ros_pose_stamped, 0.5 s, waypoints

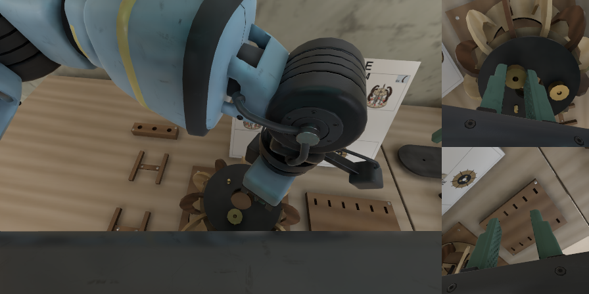R 374 -417 249, 0 1 -100, -55 -83 -1, 36. L 298 -78 211, -1 0 -100, -79 62 1, 22. Base. Head 0 57. Camera 178 0 532, 54 0 -84, 0 -100 0
right_pose: {position: {x: 0.3740, y: -0.4171, z: 0.2489}, orientation: {x: -0.958, y: 0.288, z: -0.001, w: 0.003}}
right_gripper: {position: 0.0356}
left_pose: {position: {x: 0.2981, y: -0.0784, z: 0.2110}, orientation: {x: 0.439, y: -0.899, z: -0.001, w: 0.004}}
left_gripper: {position: 0.0217}
base: {forward: 0.0000, left: 0.0000, turn_left: 0.000}
head: {pan: -0.001, tilt: 0.995}

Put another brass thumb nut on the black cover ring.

left_pose: {position: {x: 0.2998, y: -0.0768, z: 0.2001}, orientation: {x: 0.439, y: -0.899, z: -0.001, w: 0.004}}
left_gripper: {position: 0.0003}
base: {forward: -0.0001, left: 0.0000, turn_left: 0.000}
